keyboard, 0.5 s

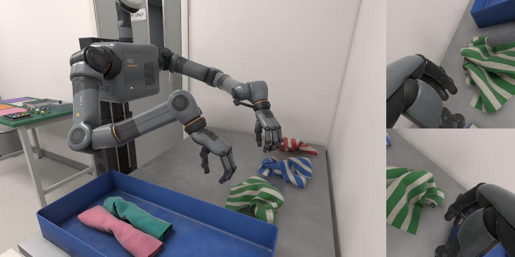R 67 319 543, -1 100 0, 88 1 -48, 41, tips 17 18 123, 26 75 125, 6 76 125, -15 76 121. L 266 321 736, 0 100 -1, -29 1 96, 32, tips 17 -23 123, 26 -71 125, 6 -71 125, -15 -71 121. Base. Camera 1260, 0 32 95, 100 0 0

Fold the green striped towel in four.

R> d27 f17 w11 e17 l1 x2 middle 0 -1 0 L> a1 f18 s23 e4 x2 thumb 0 -2 0 index 0 2 0 middle 0 2 0
